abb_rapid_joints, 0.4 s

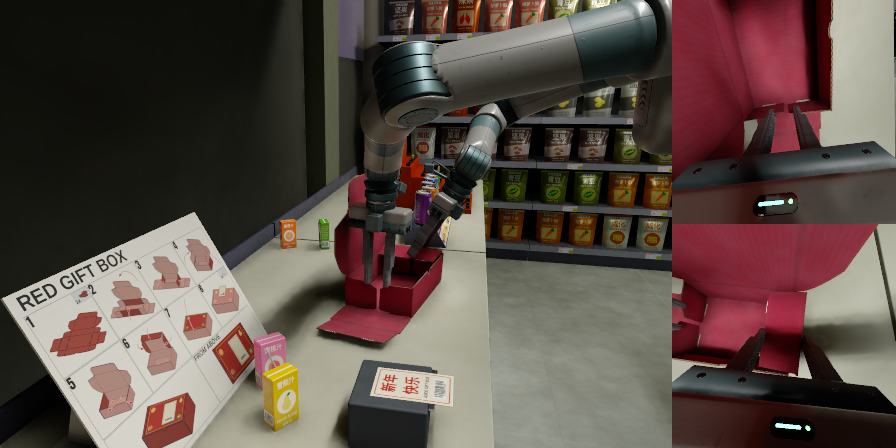R joints 69 30 -108 114 -150 72 -75, 571 -89 86, 48 7 -88, -4 -99 -10, 68. L joints 80 26 -113 91 77 -62 -22, 604 132 79, 3 0 -100, -100 4 -3, 33. Torso joints 882. Base. Camera 258 1132 499, 39 -88 -27, -91 -40 -1
T_ROB_R: MoveAbsJ [68.6,29.7,-107.7,114.0,-149.9,72.3,-75.3], vmax, fine, tool0;
T_ROB_R: g_MoveTo 68.1;
T_ROB_L: MoveAbsJ [80.3,26.0,-113.3,91.4,77.4,-62.3,-21.8], vmax, fine, tool0;
T_ROB_L: g_MoveTo 33.3;
Set_torso [881.7];
Set_base [0.0,0.0,0.0];

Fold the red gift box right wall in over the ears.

T_ROB_R: MoveAbsJ [68.6,27.8,-107.8,112.9,-149.5,74.0,-75.3], vmax, fine, tool0;
T_ROB_R: g_MoveTo 67.7;
T_ROB_L: MoveAbsJ [79.4,25.8,-113.6,90.3,77.5,-61.8,-22.5], vmax, fine, tool0;
T_ROB_L: g_MoveTo 36.2;
Set_torso [880.7];
Set_base [0.1,0.0,0.0];
